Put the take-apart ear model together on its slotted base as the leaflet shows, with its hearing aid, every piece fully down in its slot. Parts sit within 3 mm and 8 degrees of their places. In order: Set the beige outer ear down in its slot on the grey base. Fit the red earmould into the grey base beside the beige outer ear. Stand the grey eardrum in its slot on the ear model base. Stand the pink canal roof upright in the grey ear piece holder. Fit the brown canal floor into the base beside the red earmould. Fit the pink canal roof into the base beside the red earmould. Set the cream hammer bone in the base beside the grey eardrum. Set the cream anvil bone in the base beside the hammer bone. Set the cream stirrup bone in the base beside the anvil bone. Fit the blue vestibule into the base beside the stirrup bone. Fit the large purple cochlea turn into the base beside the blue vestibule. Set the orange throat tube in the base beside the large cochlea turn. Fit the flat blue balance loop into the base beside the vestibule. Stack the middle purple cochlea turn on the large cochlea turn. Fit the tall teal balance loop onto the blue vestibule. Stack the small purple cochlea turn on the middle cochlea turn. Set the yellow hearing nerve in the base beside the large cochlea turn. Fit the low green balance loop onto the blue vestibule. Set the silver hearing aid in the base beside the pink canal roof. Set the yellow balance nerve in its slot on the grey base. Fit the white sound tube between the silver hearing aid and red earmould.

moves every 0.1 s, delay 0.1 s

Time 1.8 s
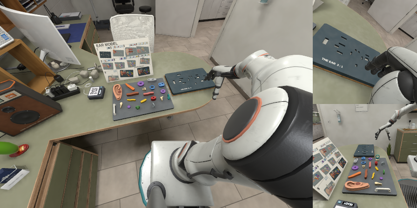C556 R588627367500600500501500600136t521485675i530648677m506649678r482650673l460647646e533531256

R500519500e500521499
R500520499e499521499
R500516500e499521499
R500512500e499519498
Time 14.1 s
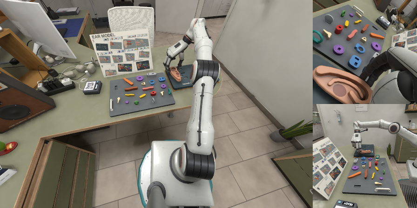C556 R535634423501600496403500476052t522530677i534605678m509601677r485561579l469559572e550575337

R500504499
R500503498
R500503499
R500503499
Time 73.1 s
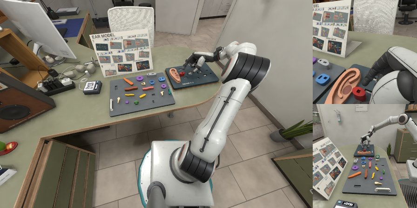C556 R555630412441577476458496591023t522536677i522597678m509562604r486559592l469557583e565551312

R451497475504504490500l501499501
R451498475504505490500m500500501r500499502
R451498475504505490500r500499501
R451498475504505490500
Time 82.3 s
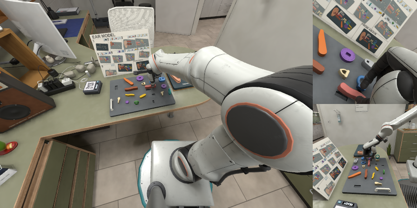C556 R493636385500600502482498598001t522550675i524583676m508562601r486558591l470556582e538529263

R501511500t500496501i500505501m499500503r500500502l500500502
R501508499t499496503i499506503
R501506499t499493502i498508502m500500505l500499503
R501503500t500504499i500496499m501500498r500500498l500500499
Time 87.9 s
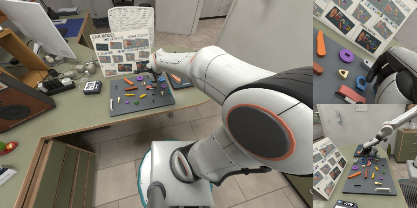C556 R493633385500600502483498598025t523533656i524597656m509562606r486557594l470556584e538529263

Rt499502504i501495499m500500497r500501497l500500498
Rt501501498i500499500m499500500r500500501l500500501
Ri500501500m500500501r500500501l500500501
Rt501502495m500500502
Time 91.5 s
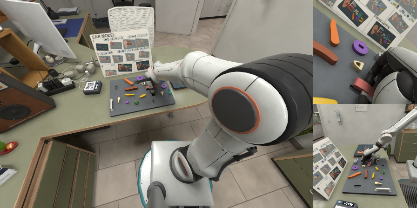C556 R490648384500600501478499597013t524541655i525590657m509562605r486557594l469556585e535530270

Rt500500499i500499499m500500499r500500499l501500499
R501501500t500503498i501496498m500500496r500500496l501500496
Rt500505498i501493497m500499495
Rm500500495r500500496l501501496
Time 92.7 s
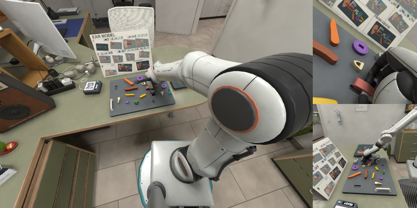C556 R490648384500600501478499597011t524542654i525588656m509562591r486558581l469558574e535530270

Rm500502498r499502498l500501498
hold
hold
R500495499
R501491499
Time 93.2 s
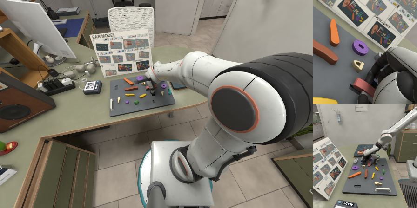C556 R490647384500600501478499597012t524542654i525588656m509564590r486560580l469559572e535530270

R502486500500498501500
R505484500500496501500
R509487500499493500500
R512493500499490500500
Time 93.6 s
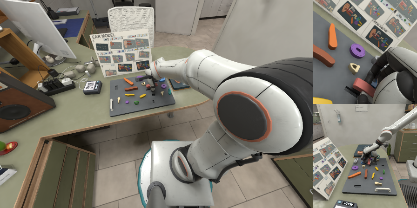C556 R493642384500600500470500595012t524542654i525588656m509564590r486560580l469559572e537529267

R514497501499489501500
R515498501499488501500
R515499501498488501500
R516499501498486501500
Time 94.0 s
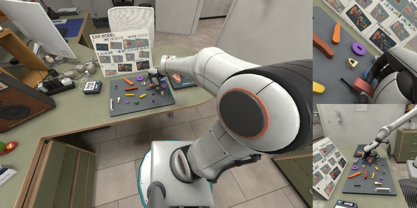C556 R499642384498600498453501588012t524542654i525588656m509564590r486560580l469559572e537529268

R518500501499484500500
R520500502499482500500
R521499502498482501500
R521499501497483501500
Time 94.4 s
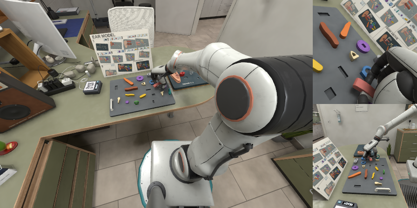C556 R506642385498600497434501575012t524542654i525588656m509564590r486560580l469559572e538530273

R520500501498483500500
R517501501498486500500
R513501501498489500500
R508502500498493499500
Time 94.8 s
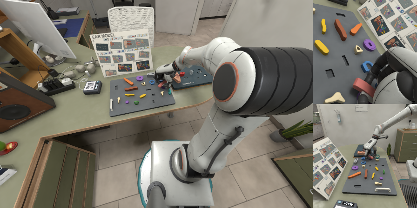C556 R513642385499600495420502560012t524542654i525588656m509564590r486560580l469559572e539531280

R504504499499497499500
R502504499
hold
hold
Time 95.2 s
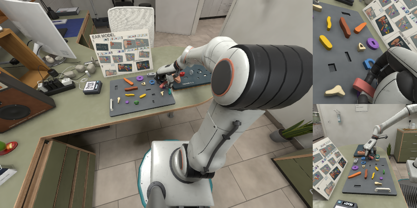C556 R514643385500600494418503557012t524542654i525588656m509564590r486560580l469559572e540532282

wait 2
R500500500502500498500
R500501500503500497500
R499502499
R500503499
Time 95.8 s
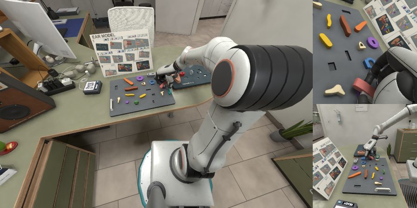C556 R514644386502600496418504558012t524542654i525588656m509564590r486560580l469559572e539531281

hold
hold
hold
Rt501504499i501495498r500501500
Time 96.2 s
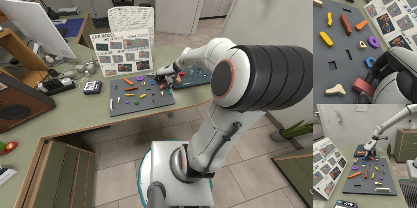C556 R514645386502600496418504558012t524542654i525588656m509564590r486560580l469559572e539531281

Rt500501500i500499500r500501500
Rt500499500i500501500r500499500
Rt500499500i500502500r500499500
Rt500498500i500502500
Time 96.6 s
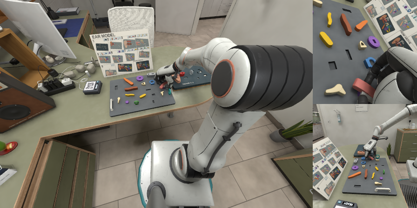C556 R514645386502600496418504558014t524541654i525590657m509564590r486560580l469559572e539531281

Rt500497500i500502500
Rt499493500i499507500m500499504r500499503l500499502
Ri499508500m500499508r500496504l501496504
Rm500499508r500498508l501497507
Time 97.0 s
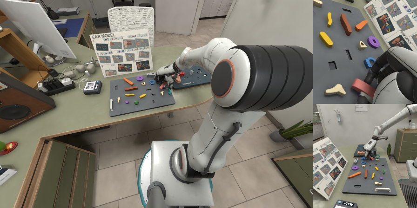C556 R514645386502600496418504558023t524535654i524596657m509563594r486558582l469558574e539531281

Rm500500509l501499504
Rm500499508r500499505l501500503
R500495500r500500503l500500502
R501490500r500500503l500500502
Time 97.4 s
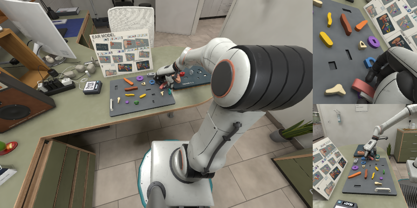C556 R514644386502600496418504558026t523533654i524599657m509561604r486556589l470556579e539531281

R501483499m500500501r500500503l500500502
R501478499r500500503l501500502
R500474499r500501502l501500502
R500474499r500501502l500500503
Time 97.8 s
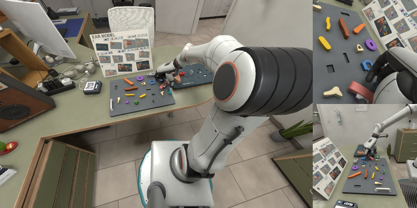C556 R514635386502600497418504558026t523533654i524599657m509561605r486556593l470556582e539531277

R500478499500500500500l500500502
R500483500
R501490500
R501496500
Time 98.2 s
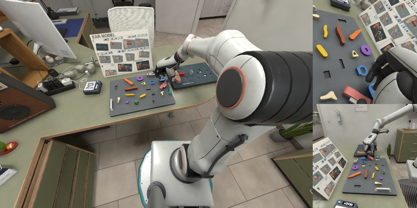C556 R514628386502600497418504558026t523533654i524599657m509561605r486557594l470556584e539530274

hold
hold
Rt500500501i499501501
R500499499t500496507i498508509
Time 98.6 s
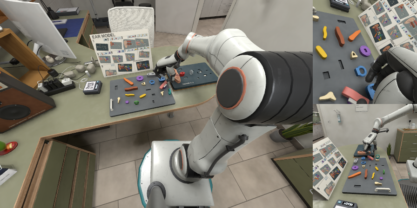C556 R514628386502600497418504558026t523533655i523600658m509561605r486557594l470556584e539530275

Rt500481519i497524519
Rt502463521i498539518
Rt502460513i500533510
Rt498471502i501523500
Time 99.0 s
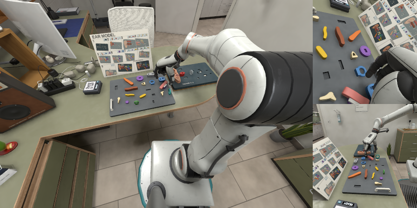C556 R514628386502600497418504558088t525493677i521642678m509561605r486557594l470556584e539530274

hold
hold
hold
R501499499500501500500t499503501i500496501
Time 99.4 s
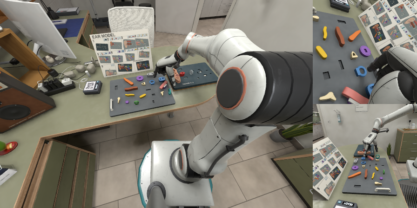C556 R514628386502600497418504558099t522485675i521648676m509561605r486557594l470556584e539530274

R500499499501502500500t499509501i500491502
R500499499503504499500t499514501i500490501
R500500499504507498500t500513500i500488500
R499500499505511497500t500511500i500488500
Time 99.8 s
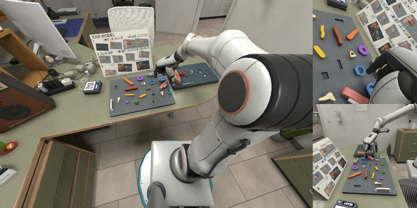C556 R514628386504600500424503565076t521500677i521633678m509561605r486557594l470556584e539530271

R498499499507514496500i500493500
R498499499508515495500t500506501i500495501m500500499r500500499
R499499499508515494500t500502500i500498500m500500501r499500500
R498499499507515494500
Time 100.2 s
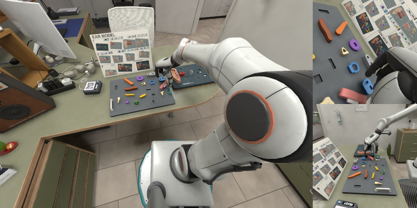C556 R514628386512599507438502579066t521506677i521627678m509561605r486557594l470556584e539529261

R498498499506514494500t500504500i500494500m500500499r500500498l501500499
R498499500506512494500t500499500i500499500m500501500r501500500l501499501
R498499500505511494500t500501500i500499500
R498500500505511495500t500505500i500495500m500500499r500501499l500500499
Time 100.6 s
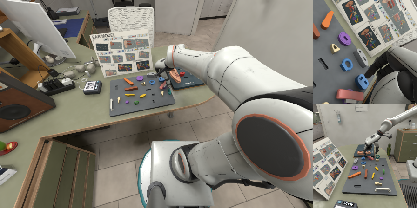C556 R513628386523597511457499590064t521507677i521624678m509562605r487557594l470555585e540529257

R498500500504511494500t500499500i500499500m500500501r499500500l500501500
R498500500504511494500t500504500i500495500m500500499r499500499l500500499
R498499501504512493500t500499500i500503500m500500501r500500501l500500501
R498500501504514492500
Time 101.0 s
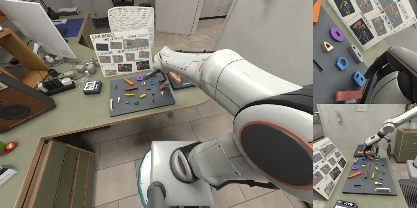C556 R513628386531594512471498596060t521510677i521620678m509562605r486557593l470556584e540529258

R498499503504516491500
R498500503503516490500
R498500503503516490500
R498500502503516490500
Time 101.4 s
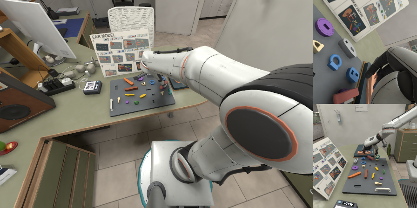C556 R513628387545589507494495600062t521510677i521624678m509562605r486557594l470556584e536529266

R498500502502517490500
R498501503500517490500
R498501503500516489500
R499501503499516489500
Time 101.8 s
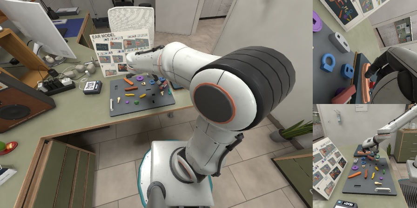C556 R512628388559581495521491597062t521509677i521624678m509562605r486557594l470556584e526532279

R499501503499517490500
R499502503498517490500
R499502503497517490500
R500502503497516490500
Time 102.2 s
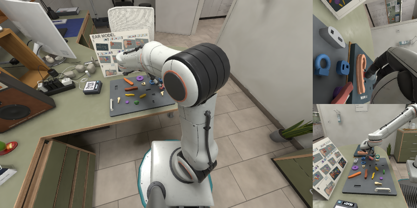C556 R512623386565573479541490591062t521509677i521624678m509562605r486557594l470556584e516534290

R500503503496515490500
R500507502496513492500
R501512501497510494500
R501512500498506496500
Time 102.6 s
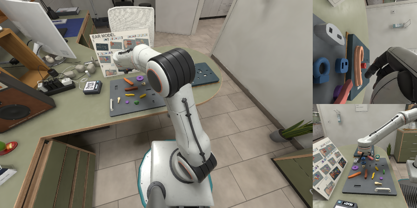C556 R512627386567564463557488581062t521509677i521624678m509562605r486557594l470556584e508543301

R501510499499503498500
R501505499
R501502499
hold
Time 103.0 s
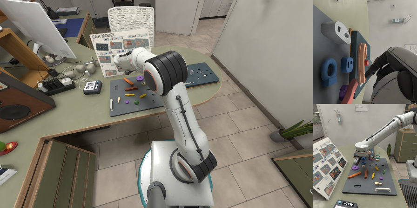C556 R512629386567563461558487580062t521509677i521624678m509562605r486557594l470556584e506545304

hold
R501502499
R501506498499500499500
R501512498498499497500
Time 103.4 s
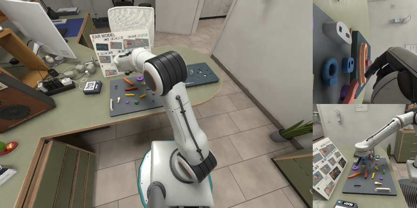C556 R512630386568563461558488581062t521509677i521624678m509562605r486557594l470556584e506545304

R501516498498498496500
R501514498
R501510498
R501505499500500500500
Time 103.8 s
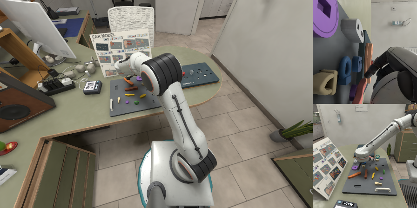C556 R513636385571559461556487582062t521509677i521624678m509562605r486557594l470556584e504548306

R501502499
hold
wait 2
Rt500501500i500498500
R500499500t500503500i500496500
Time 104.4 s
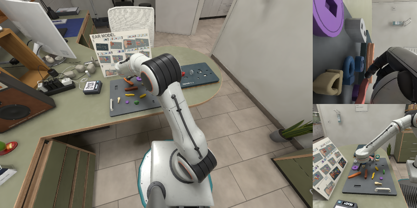C556 R513637385571559461556487582062t521510677i521623678m509562605r486557594l470556584e503548307

hold
Rt500503500i500496500
Rt500503500i500496500
Rt500503500i500496500
Rt500503500i500495500
Rt500499500i500499500
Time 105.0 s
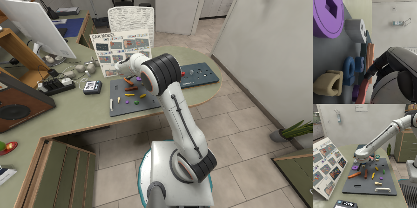C556 R513637386571559461556487582055t522513677i521616678m509562605r486557594l470556584e503548307

Rt500503500i500497500m500500499r500500499l501500499
Rt500507499i501493499m500499495r500500496l501500496
Rt500510499i501491499
Rm500500495r500500496l501501496
Rt500512500i500489500m500500495r500500496l501501496
Rr500500496
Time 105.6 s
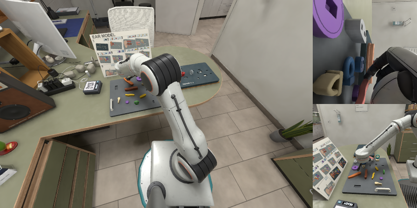C556 R513637386571559461556487582052t522515677i522615678m509561600r486557589l470556580e503548307

Rm500500496r500501496l500501497
R501498499i501489499m500500496r499501496l500501497
R501495499
R501491499m500500496r499501496l500501497
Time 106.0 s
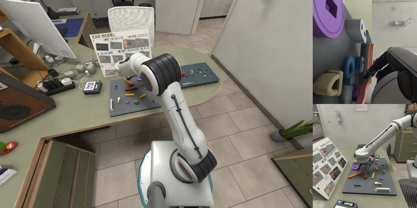C556 R513636385571559461556487582052t522515677i521615678m509561594r486558583l470558575e503548306

R500487499501501502500
R499486498502502504500m500501497r500502498l500501498
R497489498504503507500
R496494497506505510500m500502498r500502499
